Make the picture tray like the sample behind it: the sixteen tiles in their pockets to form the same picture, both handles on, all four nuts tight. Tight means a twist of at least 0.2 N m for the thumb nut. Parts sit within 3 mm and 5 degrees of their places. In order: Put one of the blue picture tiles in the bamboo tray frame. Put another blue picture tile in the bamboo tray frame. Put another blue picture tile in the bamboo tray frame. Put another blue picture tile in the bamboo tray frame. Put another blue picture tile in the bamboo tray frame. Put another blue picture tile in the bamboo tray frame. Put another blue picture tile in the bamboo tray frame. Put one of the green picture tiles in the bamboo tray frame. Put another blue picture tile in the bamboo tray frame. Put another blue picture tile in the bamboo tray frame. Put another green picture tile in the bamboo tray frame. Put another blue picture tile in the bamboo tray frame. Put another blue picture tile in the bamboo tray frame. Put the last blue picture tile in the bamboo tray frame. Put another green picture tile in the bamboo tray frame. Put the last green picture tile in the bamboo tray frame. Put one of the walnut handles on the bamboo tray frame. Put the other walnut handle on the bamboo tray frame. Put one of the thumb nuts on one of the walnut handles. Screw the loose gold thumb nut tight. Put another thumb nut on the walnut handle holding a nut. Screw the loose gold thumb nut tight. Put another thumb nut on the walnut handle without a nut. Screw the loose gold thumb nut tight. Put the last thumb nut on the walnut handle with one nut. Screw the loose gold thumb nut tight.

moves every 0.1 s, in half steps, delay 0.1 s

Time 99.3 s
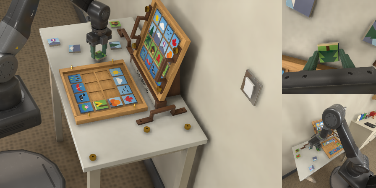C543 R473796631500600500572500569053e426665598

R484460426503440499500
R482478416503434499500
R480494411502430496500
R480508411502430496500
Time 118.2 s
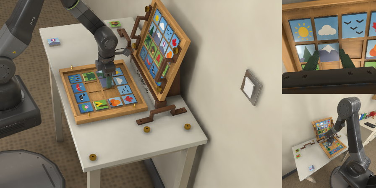C543 R486798585503600505535504406053e438660575

R497504496497500501500
R497506496495500502500
R498508499495500502500
R500508500495500502514
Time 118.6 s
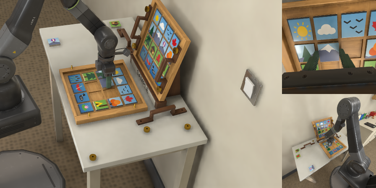C543 R486798585502600503535502406053e438660575

R500506500495500502508
hold
hold
hold
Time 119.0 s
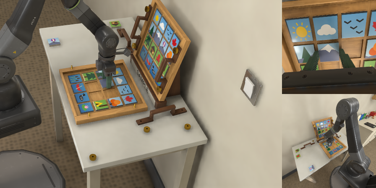C543 R486799585501600501535500406060e438661577

hold
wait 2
R496488503
R489474508500498500505
R470474530500492500500
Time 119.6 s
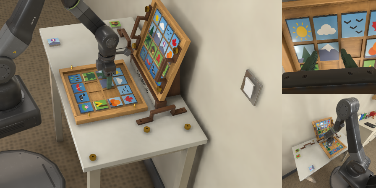C543 R485798585501600501535500406061e437660576

R448482555500484500500
R434490569500470500500
R428498572500458500500
R427502574500452500500
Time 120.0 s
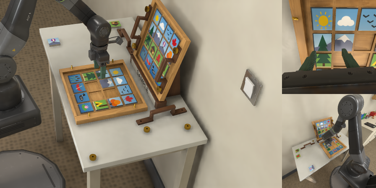C543 R475792596501600501547500412066e428656579

R427504574499450502500
R429504575499450502500
R429504575500452500500
R427504574500452500500
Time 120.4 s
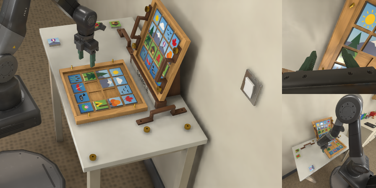C543 R459792613501600500576499435066e418655587

R427504574499450502500
R427504576501450503500
R428504577501452503500
R429504575500452500500
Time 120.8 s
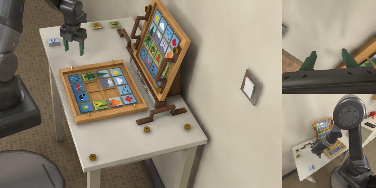C543 R443792629501600500595499468066e408656594

R429504575500450500500
R429504575501450503500
R430506573501452503500
R435508567501454503500
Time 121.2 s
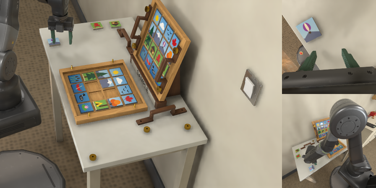C543 R427792646501600500600499505066e399658602

R447510557502458501500
R469520534500472500500
R488524512500484500500
R497518501
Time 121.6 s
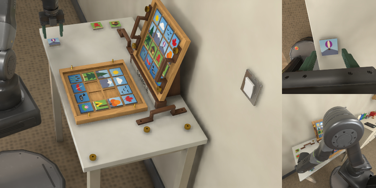C543 R416794658501600499594499535066e392662608

hold
R500504500
hold
hold
hold
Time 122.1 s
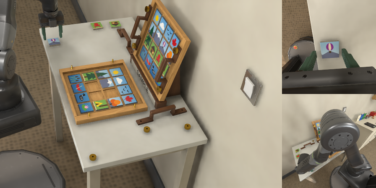C543 R415796658501600500593499537066e392663610

hold
hold
R503502499
hold
R501504498
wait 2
R502518496
R504532495
